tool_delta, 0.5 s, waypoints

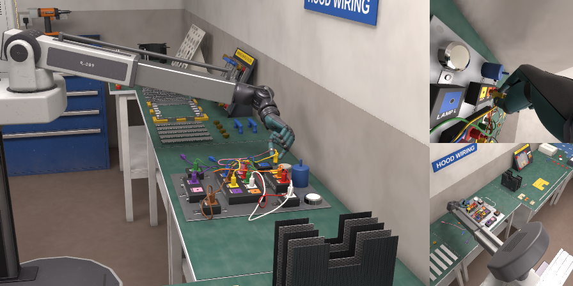R 194 591 1595, -35 64 -68, 89 0 -46, 0, tips 15 38 123, 16 61 122, 7 33 70, -8 29 64, -17 31 56. Base. Camera 678, 0 33 95, 100 0 0

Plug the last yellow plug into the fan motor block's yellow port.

R507503518497511503500t500510497i501491498m500500501r499501500l500500502 B500500500
